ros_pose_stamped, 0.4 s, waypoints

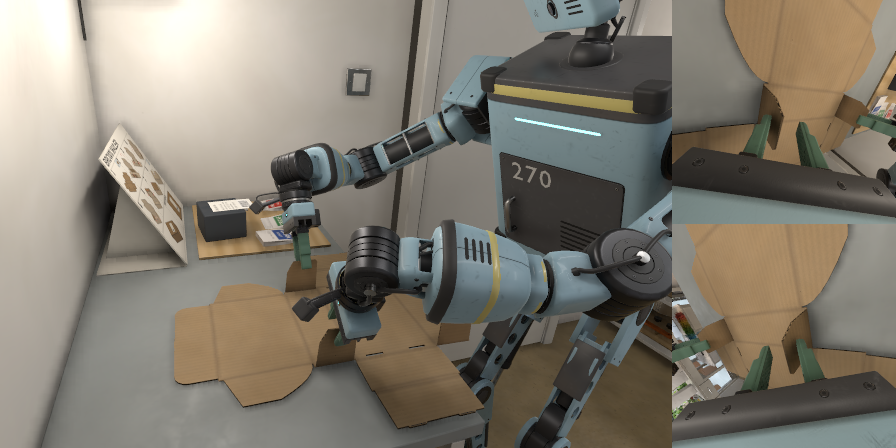R 538 -243 873, 12 51 -85, -19 -83 -52, 35. L 590 -22 874, -13 -52 -85, -20 -82 53, 36. Base. Camera 930 473 1301, -51 -78 -38, -85 53 5
right_pose: {position: {x: 0.5379, y: -0.2428, z: 0.8734}, orientation: {x: -0.956, y: 0.110, z: -0.029, w: 0.271}}
right_gripper: {position: 0.0347}
left_pose: {position: {x: 0.5904, y: -0.0222, z: 0.8737}, orientation: {x: 0.954, y: -0.115, z: -0.033, w: 0.276}}
left_gripper: {position: 0.0360}
base: {forward: 0.0000, left: 0.0000, turn_left: 0.000}

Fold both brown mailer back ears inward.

right_pose: {position: {x: 0.5512, y: -0.1931, z: 0.8439}, orientation: {x: -0.961, y: 0.111, z: -0.028, w: 0.252}}
right_gripper: {position: 0.0346}
left_pose: {position: {x: 0.5778, y: -0.0732, z: 0.8451}, orientation: {x: 0.959, y: -0.115, z: -0.032, w: 0.257}}
left_gripper: {position: 0.0349}
base: {forward: -0.0001, left: 0.0001, turn_left: 0.000}
